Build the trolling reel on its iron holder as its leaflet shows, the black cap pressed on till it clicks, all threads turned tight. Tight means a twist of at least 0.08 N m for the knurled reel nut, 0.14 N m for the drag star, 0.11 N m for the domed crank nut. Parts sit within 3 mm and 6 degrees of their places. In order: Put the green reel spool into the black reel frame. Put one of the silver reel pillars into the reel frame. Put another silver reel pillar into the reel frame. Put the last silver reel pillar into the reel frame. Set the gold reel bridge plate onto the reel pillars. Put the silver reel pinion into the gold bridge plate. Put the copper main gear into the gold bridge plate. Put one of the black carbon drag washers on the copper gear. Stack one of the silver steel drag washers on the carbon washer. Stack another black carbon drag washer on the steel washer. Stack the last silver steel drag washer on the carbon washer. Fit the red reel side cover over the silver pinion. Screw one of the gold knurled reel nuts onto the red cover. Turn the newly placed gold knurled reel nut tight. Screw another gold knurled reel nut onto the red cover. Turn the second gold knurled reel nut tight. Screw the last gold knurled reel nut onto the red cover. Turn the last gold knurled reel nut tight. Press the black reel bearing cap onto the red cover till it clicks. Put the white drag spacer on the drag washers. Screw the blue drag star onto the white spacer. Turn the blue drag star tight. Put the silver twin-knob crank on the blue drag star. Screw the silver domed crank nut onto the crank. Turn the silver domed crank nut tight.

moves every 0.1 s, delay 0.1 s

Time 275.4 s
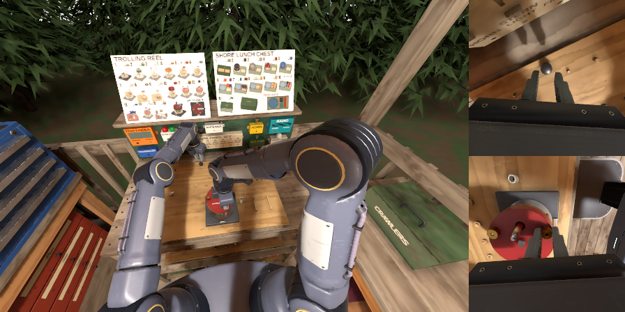C545 R490650326500600499499499400016e531540284 L448667409506599513592499462025e436599324

R500499499500534500500
R500499499500513500500
hold
hold
R500499499500496500510
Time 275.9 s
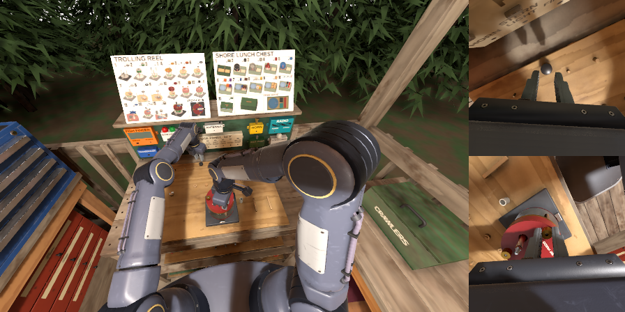C545 R490651326500600500469500405016e530540283 L448667409506599513592499462025e436599324

R500499499500489500509
R500499499500471500500
R500499499500453500500
R500500499500443500500
R501500499500442500500
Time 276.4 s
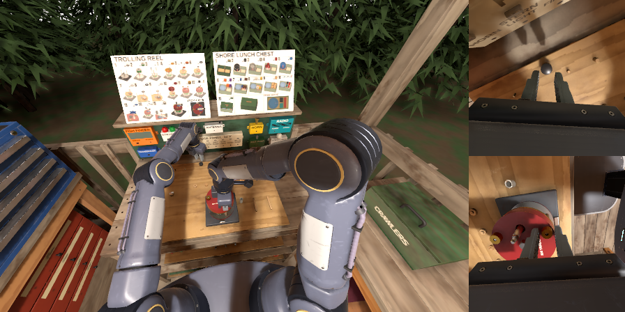C545 R489651326500600500528500404025e534541287 L448667409506599513592499462025e436599324

R501500499500441500500
R501499499500443500500
R501499499500441500500
R500499499500441500500
R500500499500442500500
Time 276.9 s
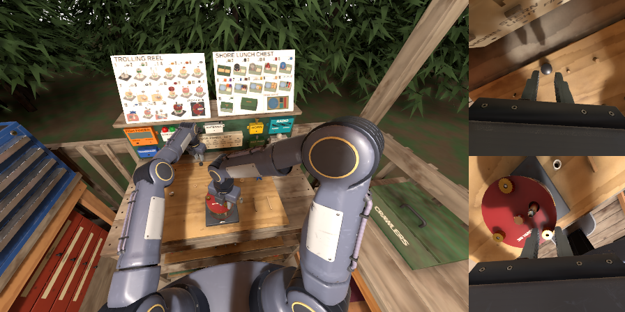C545 R490651326500600500598500479025e541543292 L448667409506599513592499462025e436599324

R500500499500442500500
R501500499500442500500
R501499499500442500500
R500499499500443500500
R500500499500443500500
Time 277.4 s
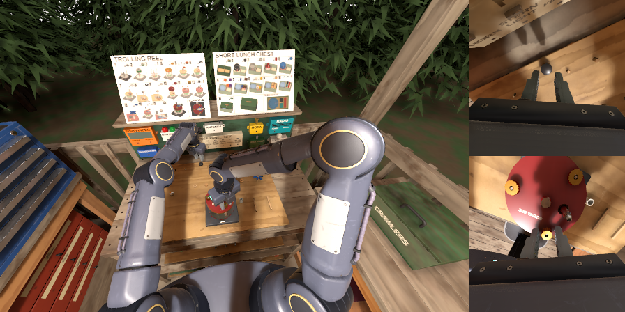C545 R490651326500600500566500575025e547546298 L448667409506599513592499462025e436599324

R500500499500443499500e511510515
R500500498500441499500
R500499499500442500500
R500499499500442500500
R500500499500441500500
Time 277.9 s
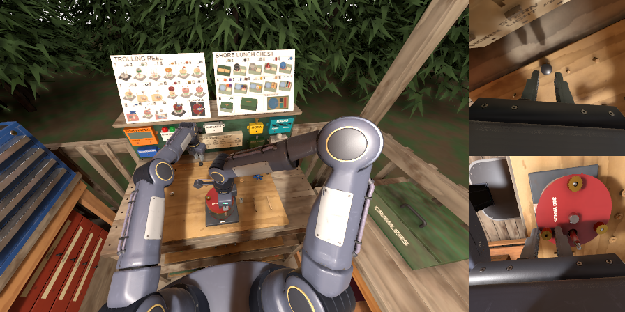C545 R490650326500600500468500595025e552550304 L448667409506599513592499462025e436599324

R500500499500441500500
R500500499500442500500
R501500499500443500500
R501499499500442500500
R500499499500442500500
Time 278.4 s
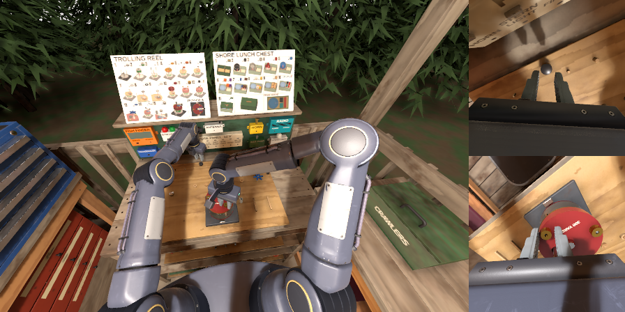C545 R490651326500600500402500518025e557555310 L448667409506599513592499462025e436599324

R500500499500441500500
R500500499500447501500e510516514
R500499499500466500500
R500499499500487500500
hold
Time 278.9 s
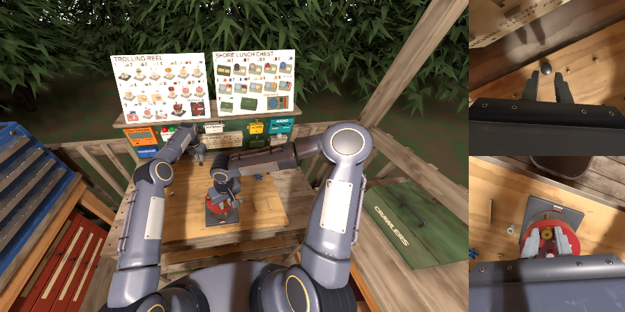C545 R489651326500600500415500447025e561561315 L448667409506599513592499462025e436599324

hold
R500500499500504500475
R500500499500511500500
R500499499500529500500
R500499499500548500500
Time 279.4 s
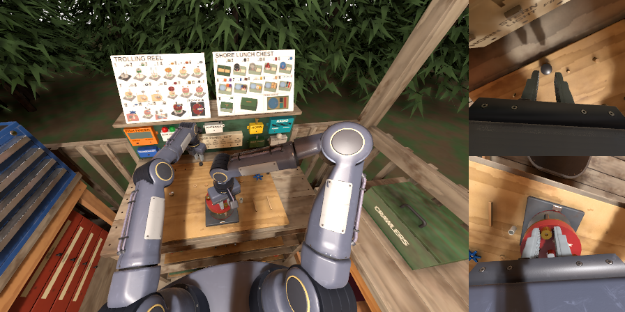C545 R490651326500600500406500465016e560560314 L448667409506599513592499462025e436599324

R500499498500557500500
R500499498500558500500
R499499498500559500500
R499499498500559500500
R499499498500559500500
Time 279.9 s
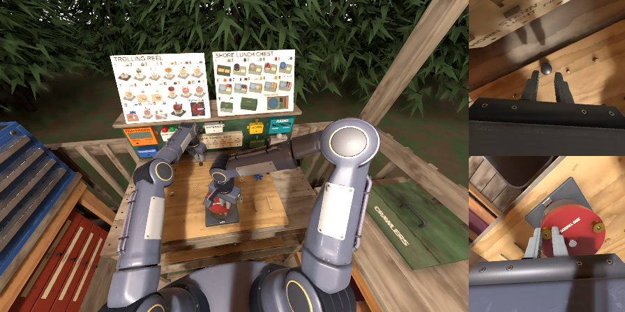C545 R490651326500600500423500564016e555552307 L448667409506599513592499462025e436599324

R499499498500557500500
R498499499500558500500
R498499499500558500500e491494492
R498499499500559500500
R498499499501559500500
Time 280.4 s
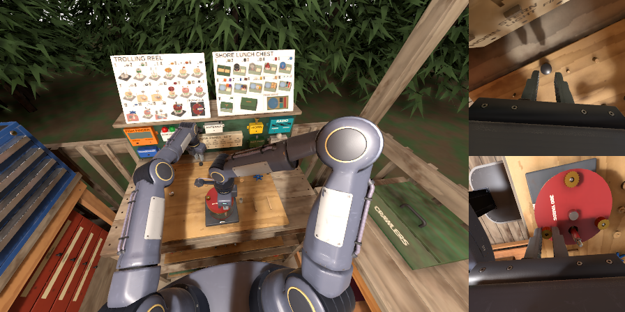C545 R490651326500600500518500598016e549548301 L448667409506599513592499462025e436599324

R498499499501558500500
R498499500501558501500
R499499500500559501500
R499499500500559500500
R499499500501558500500
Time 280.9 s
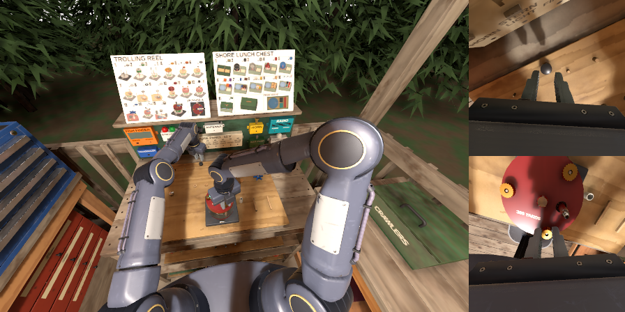C545 R490651326501600499594500533016e544544296 L448667409506599513592499462025e436599324

R499499500501559500500
R499499500501558500500
R499499500501558500500
R500499500501559500500
R500499500500559500500
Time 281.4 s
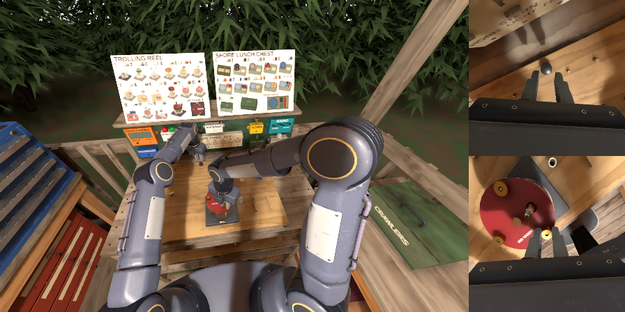C545 R490651326500600500575500433016e537542290 L448667409506599513592499462025e436599324

R500499500500558500500
R500499500501558500500e488498491
R500499500501559499500
R500499499500554500500
R500499499500535500500
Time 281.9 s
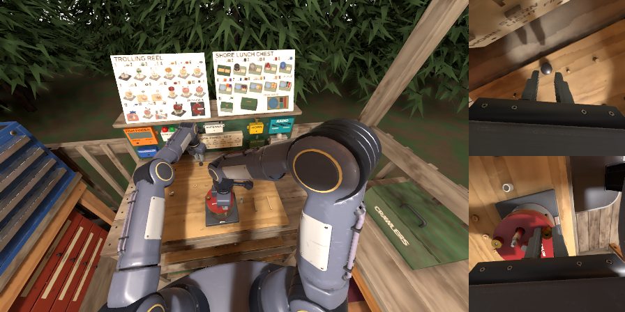C545 R490651326500600499480499402016e531540284 L448667409506599513592499462025e436599324

hold
R500499499500502500500
hold
R500499499500499500510
R500499499500496500509
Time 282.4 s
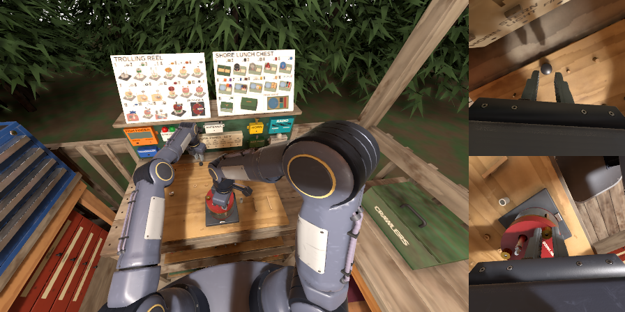C545 R489651326500600499469499405016e530540283 L448667409506599513592499462025e436599324

R500499499500489500500
R500499499500471500500
R501500499500453500500
R501500499500444500500
R501499499500442500500
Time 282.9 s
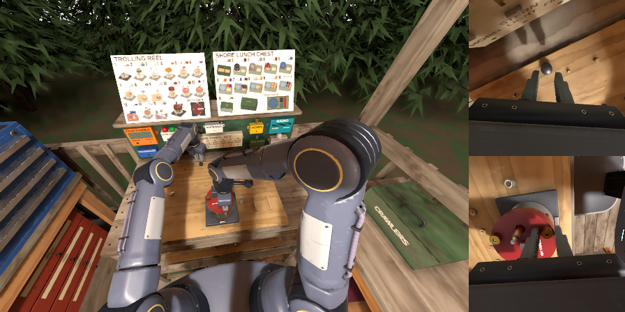C545 R489651326500600500529500404025e534541287 L448667409506599513592499462025e436599324

R501499499500442500500
R501499499500442500500
R501500499500441500500
R500500499500441500500
R500500499500442500500
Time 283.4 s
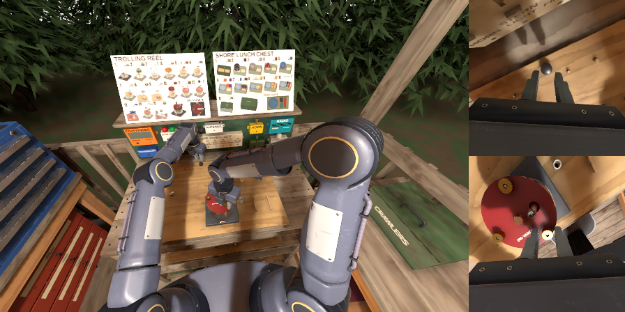C545 R490651326500600500598500478025e540543292 L448667409506599513592499462025e436599324

R500499499500441500500
R501499499500441500500
R500500499500443500500
R500500499500442500500e512508515
R500499499500442500500
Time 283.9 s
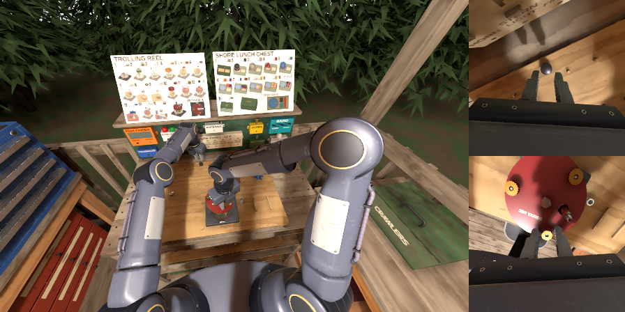C545 R489651326500600500566500575025e547546298 L448667409506599513592499462025e436599324

R501499499500442500500
R500500498500443500500
R500500499500442500500
R500500499500442500500
R500499499500442500500
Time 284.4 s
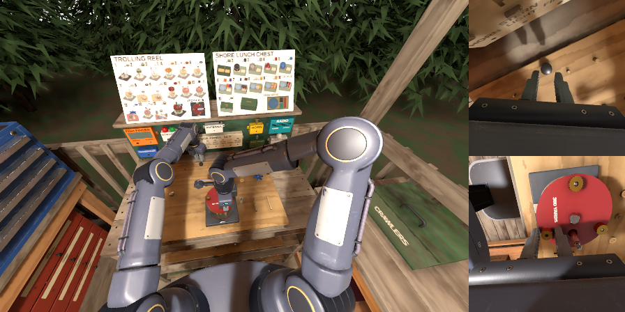C545 R489651326500600500467500594025e552550304 L448667409506599513592499462025e436599324

R500499499500442500500
R500499499501442500500
R501500499501442500500
R500500499500442500500e511515515
R500500499500442500500
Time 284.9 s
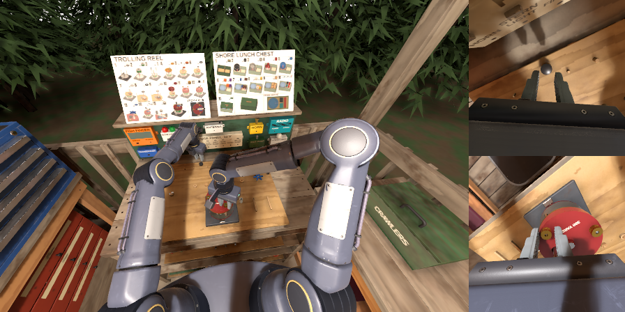C545 R490651326500600500402500518025e557556311 L448667409506599513592499462025e436599324

R500500499500442500500
R500499499500446500500
R500499499500466500500
hold
R500500499500498500500
